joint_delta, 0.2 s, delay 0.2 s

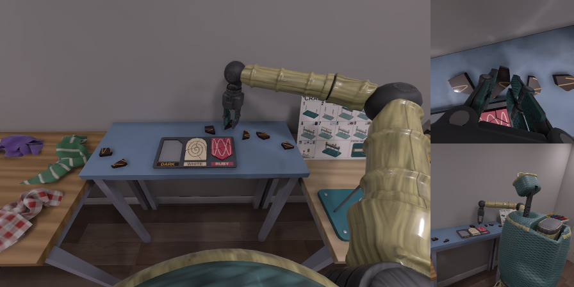R joints 98 53 83 100 -86 -88 92, 764 -285 60, 0 1 -100, -70 -71 -1, 29. Torso joints 575. Head -16 44. Camera 129 -24 568, 69 -20 -69, -28 -96 0

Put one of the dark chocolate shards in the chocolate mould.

R509437504515512498498496 T497
